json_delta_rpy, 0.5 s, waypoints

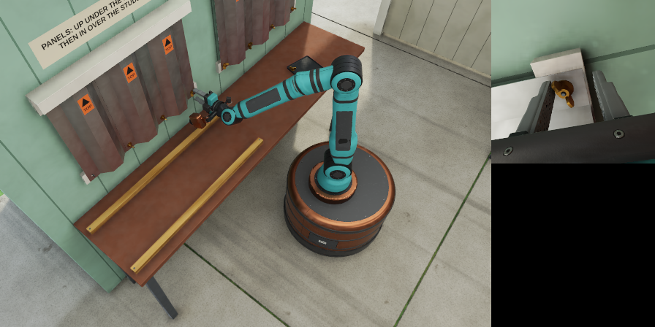R 618 -470 936, 47 -88 0, 0 0 -100, 46. Base. Camera 905 883 2289, -21 -54 -82, -92 40 -3

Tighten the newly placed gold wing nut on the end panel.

{"arm": {"position": {"x": 11.1, "y": 3.7, "z": 13.5}, "rotation": {"roll": -0.1, "pitch": -0.1, "yaw": -0.1}}, "base": {"forward": -0.1, "left": 0.0, "turn_left": 0.0}}
